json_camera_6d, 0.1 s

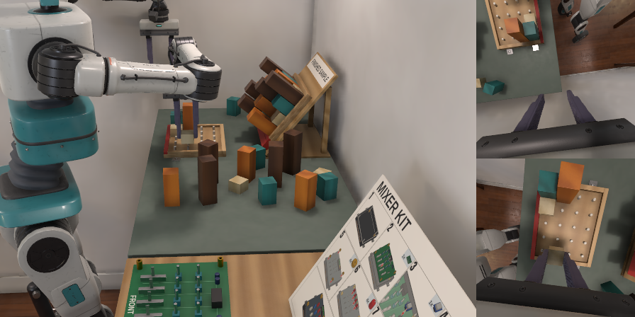R -152 -75 1629, 0 91 42, 100 -3 6, 37. L -268 -318 1908, 0 91 42, -100 2 -6, 58. Camera 675, 1 -91 -42
{"right": {"position": [-0.152, -0.075, 1.629], "rotation": [-0.063, -0.423, 0.904, 0.998, -0.027, 0.057], "gripper": 0.037}, "left": {"position": [-0.268, -0.318, 1.908], "rotation": [0.069, 0.421, -0.905, -0.998, 0.025, -0.065], "gripper": 0.058}}

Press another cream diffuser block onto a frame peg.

{"right": {"position": [-0.152, -0.074, 1.629], "rotation": [-0.062, -0.421, 0.905, 0.998, -0.026, 0.057], "gripper": 0.027}, "left": {"position": [-0.268, -0.318, 1.908], "rotation": [0.069, 0.420, -0.905, -0.998, 0.025, -0.065], "gripper": 0.058}}
